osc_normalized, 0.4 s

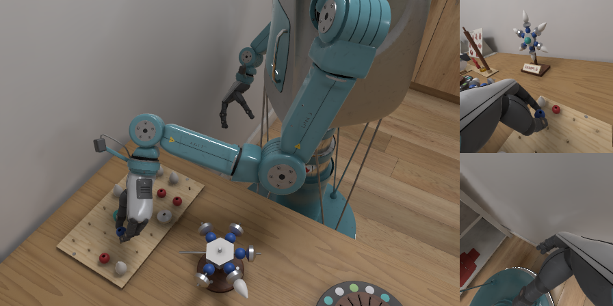R 195 -227 562, -16 77 -61, 78 -28 -56, 96, tips 15 -12 123, 21 106 124, 4 106 125. L 509 360 825, 48 11 -87, 31 -95 5, 7, tips 15 -31 124, 15 -62 125, 6 -44 64. Base. Camera 333 858 1598, -7 -67 -74, -99 10 0

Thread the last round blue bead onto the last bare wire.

[0.000, 0.000, 0.000, 0.000, 0.000, 0.000, -1.00, 0.000, 0.000, 0.000, 0.000, 0.000, 0.000, 0.000, 0.000, 0.000, -0.094, 0.075, 0.080, -0.214, 0.334, -0.252, 1.00, 0.000, 0.000, 0.000, 0.000, 0.000, 0.000, 0.000, -0.007, -0.003, 0.000, 0.000, 0.000]
